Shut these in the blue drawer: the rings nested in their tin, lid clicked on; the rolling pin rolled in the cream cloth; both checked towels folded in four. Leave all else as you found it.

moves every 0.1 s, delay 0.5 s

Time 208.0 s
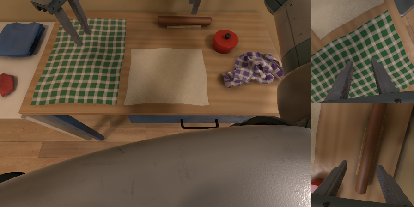C566 R544617425500600499501501600069e587560354 L439592349500600501467500406042e367534302 E487566

L500499499
hold
hold
hold
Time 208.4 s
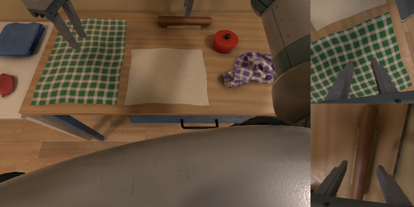C566 R540622428500600500503500600069e584562354 L437593346500600500477500403041e366535301 E487566

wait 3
R501499498 L500498498
L500498497
hold
L500499498
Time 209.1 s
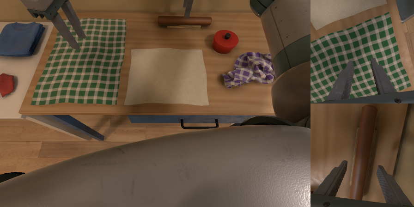C566 R540622428500600500503500600069e584562354 L436593346500600500477500403039e366535301 E487566

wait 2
R500504499
R500509499500500500494
R500517499
R500521499500500500495
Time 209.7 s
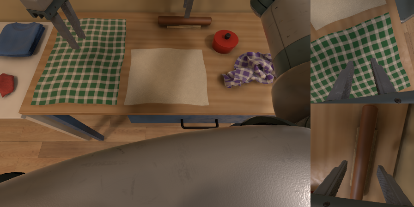C566 R540622428500600500503500600069e584562354 L436593346500600500477500403039e365535300 E487566

R500524499
R500525498
R500523498
R501518499
R501512499
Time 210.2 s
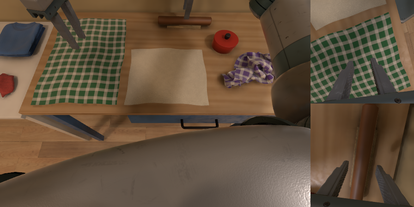C566 R540625428500600500503500600063e584563354 L436593346500600500477500403039e365535300 E487566

R501506499501500500497
R500501499
R500499499500500500490
hold
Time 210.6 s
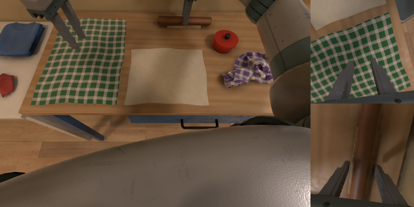C566 R540633428500600500503500600058e583567354 L436593346500600500477500403039e365535300 E487566

R500498498500500500490
hold
hold
hold
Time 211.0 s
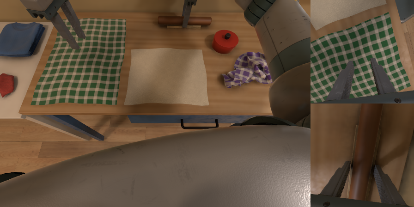C566 R540636428500600500503500600055e583569353 L436593346500600500477500403039e365535300 E487566

R500498499500500500496
R500498499500500500490
hold
hold
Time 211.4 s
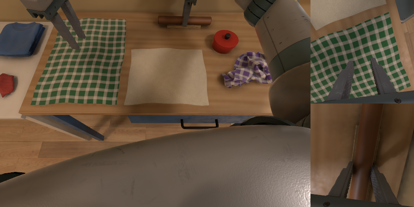C566 R540636428500600500503500600039e583569353 L436593346500600500477500403039e366535300 E487566

hold
hold
hold
R500491499
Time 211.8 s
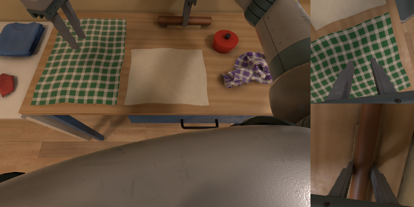C566 R540636428500600500503500600039e583568353 L436593346500600500477500403039e365535300 E487566

R500483498
R498470495
R495461489
R490460478
R485466467
R481475458
R479481454
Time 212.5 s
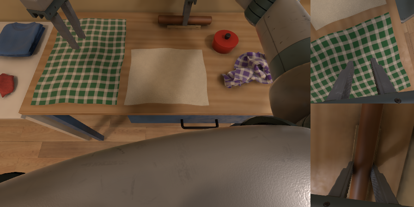C566 R540634428500600500503500600039e583568353 L436593346500600500477500403039e365535300 E487566

R478484453
R478486453
R481488460
R486491469
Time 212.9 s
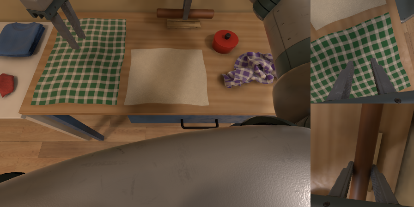C566 R537622421500600501503499600039e589563353 L436593346500600500477500403039e365535300 E487566

R492494481
R496497490
hold
hold
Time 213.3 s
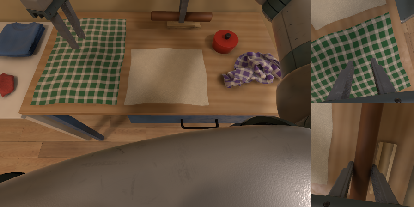C566 R530617407500600501503499600039e594563351 L436593346500600500477500403039e365535300 E487566

hold
B496499496
B484497484
B469495467
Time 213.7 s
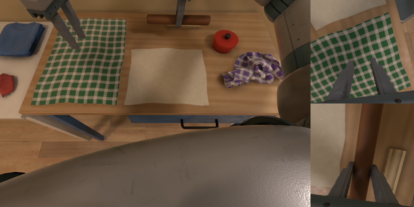C566 R527616401500600500503500600039e595564351 L436593346500600500477500403039e365535300 E487566

B456493454
B449492448
B449492448
B457493455
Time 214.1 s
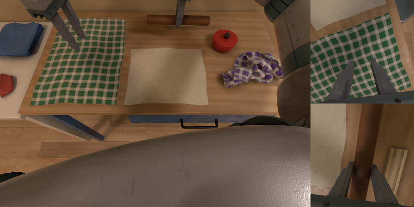C566 R527616400501600500503500600039e596563349 L437594346500600499477500403039e367535299 E487566

B471495468
B487498485
hold
L497501501500500499500
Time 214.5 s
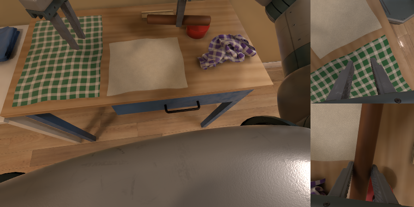C566 R527615400500600500503500600039e591564355 L436593345500600500477500403039e362534300 E487566

hold
hold
hold
hold
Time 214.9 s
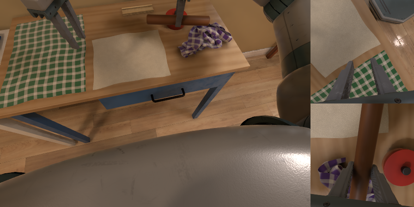C566 R526616402500600500503500600039e593564352 L436593347500600500477500403039e365535301 E487566

hold
hold
hold
hold
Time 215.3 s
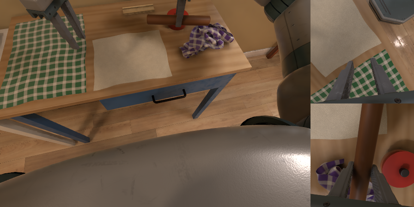C566 R527616401500600500503500600039e594564351 L436593346500600500477500403039e365535300 E487566

hold
hold
hold
E506493
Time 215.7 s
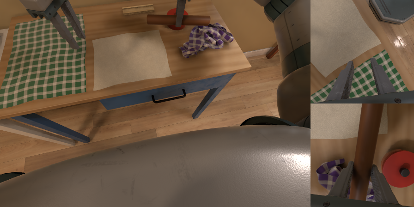C566 R527616401500600500503500600039e595564351 L436593346500600500477500403039e365535300 E487566

E522473
E541450
E550438
E542448
hold
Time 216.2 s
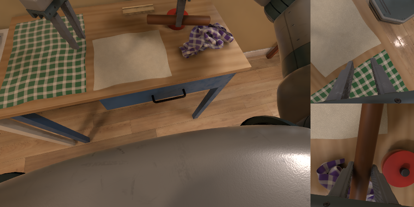C566 R527616401500600500503500600039e595564351 L436593346500600500477500403039e365535300 E487566

hold
hold
hold
hold
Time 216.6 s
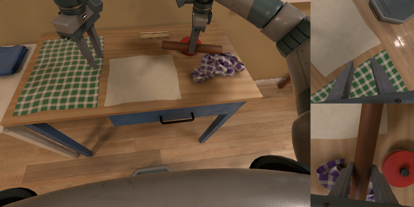C557 R549618393500600500516500599039e609566335 L452596351500600500464500407039e375537315 E495557

hold
hold
R497498498 L497500498500499500500
R493498496500499500500 L493501497500497500500
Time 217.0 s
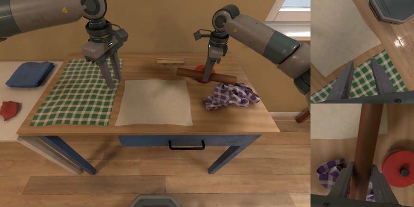C551 R563620387500600500525500597039e618568323 L462598354500600500456500410039e383539325 E500550

R485499493500498500500 L487504494500494500500
R476499491500497500500 L481506492500492500500
R467499488500495500500 L476507491500490500500
R460499486500494500500e483493511 L473508490500489500500
R456500484500494500500e481491512 L472509490500488500500
R454500483500494500500 L472509490500487500500
R453500482500494500500 L472509490500487500500
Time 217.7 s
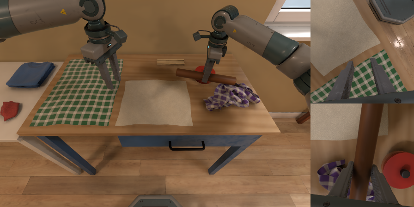C551 R561620386500600500524500597039e617568324 L461598353500600500459500409039e381540324 E500550

R453500482500493500500 L472509490500488500500
R453500483500493501500 L472509489500488500500
R453500483500493501500 L473508489500488500500
R453500482500494501500 L474508490500488500500
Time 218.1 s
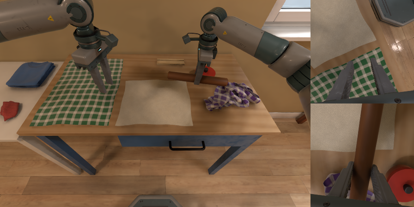C551 R548621382500600500518500598039e611567328 L452601350500600500472500404039e372542317 E500550

R453500482500494500500 L476507491500489500500
R453500482500493500500 L480506493500491500500
R454501483500494500500 L486504494500494501500
R454503483 L492502496500496501500
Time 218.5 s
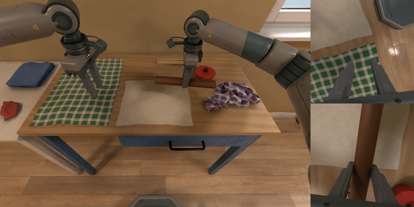C551 R534621378500600500511500599039e604567331 L444604348500600500484500401039e367544312 E500550

R457508484500498501500
R464518486
R473528489 L501499499500500500500
R484532493
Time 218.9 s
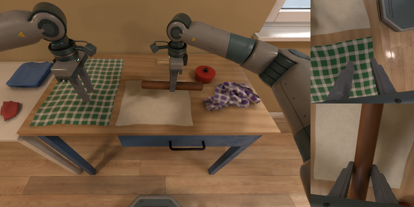C551 R519622372500600500504500600039e594568335 L436607345501600500496500400039e360546306 E500550

R493531496 L502498499
R499524498
R500517498
R501510499
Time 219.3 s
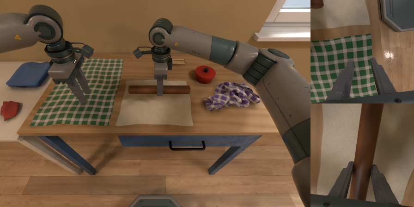C551 R504626367500600500501500600039e582571338 L433608345500600500500500400039e359547304 E500550

R501505499
R501504499
R501504499
R501505499
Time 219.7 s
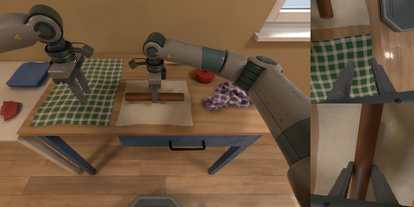C551 R500636366500600500500500600039e580577337 L434608345500600500500500400039e359547304 E500550

R501505499
R501505499
R501503499
hold
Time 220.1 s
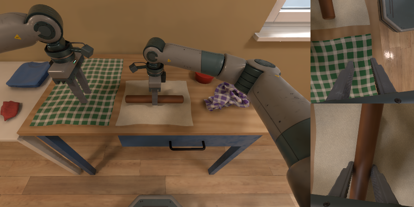C551 R500639366500600500500500600039e581578337 L434608345500600500499500400039e359547304 E500550

hold
R501499499
hold
hold
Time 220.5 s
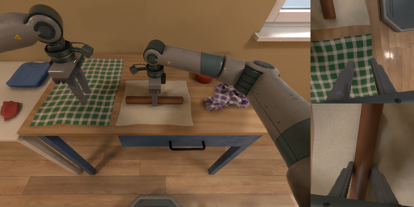C551 R500641366500600500501500600039e580579337 L434608345500600500500500400039e359547304 E500550

hold
hold
L502499499
R502498499
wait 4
R501499499
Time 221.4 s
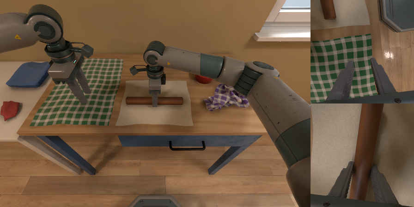C551 R501641366500600500501500600039e580579337 L434608345500600500499500400039e359547304 E500550

R501500499500500500508
hold
R500500499500500500510
R500499499500500500505
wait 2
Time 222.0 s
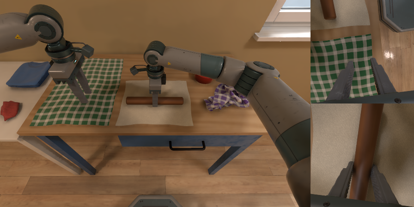C551 R501641366500600500501500600039e581579337 L434608345500600500499500400039e359547305 E500550

R501499499500500500507
hold
hold
hold
